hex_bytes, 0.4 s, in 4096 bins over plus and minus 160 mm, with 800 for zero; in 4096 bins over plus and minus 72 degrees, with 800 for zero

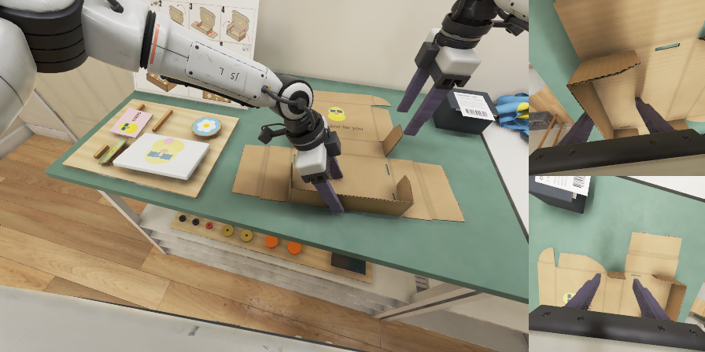R 337 338 433, 0 100 0, -17 0 -99, 75. L 167 433 293, 49 86 -11, 20 1 98, 85. Base. Head 9 53. Camera 1233, 0 79 61, 100 0 0

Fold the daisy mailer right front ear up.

7E07F98E38008008006AE80080080080080080055C800800800800800
